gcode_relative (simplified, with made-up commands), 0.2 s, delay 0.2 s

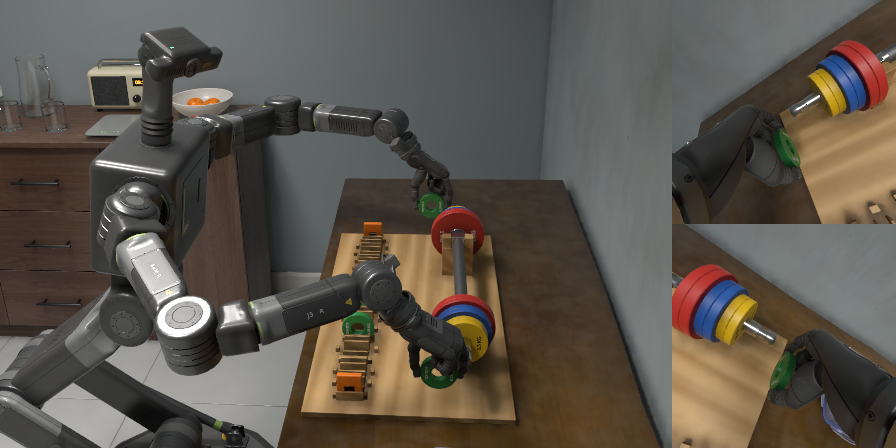R 623 -339 98, -1 14 -99, 100 1 -1, 38, tips 15 11 125, 16 84 126, 6 45 63, -10 42 56, -22 41 51. L 604 371 102, -1 -14 -99, -100 -1 1, 40, tips 15 -8 125, 15 -81 125, 6 -45 62, -10 -43 56, -22 -42 51. Base. Camera 615 -1563 951, -12 90 -42, 99 11 -3

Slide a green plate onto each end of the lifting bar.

T1 G91 G1 X13.7 Y7.3 Z-0.7 A0.0 B0.0 C0.0 S22.8
T2 G91 G1 X19.4 Y-5.3 Z-1.8 A0.1 B-0.1 C0.4 S24.4
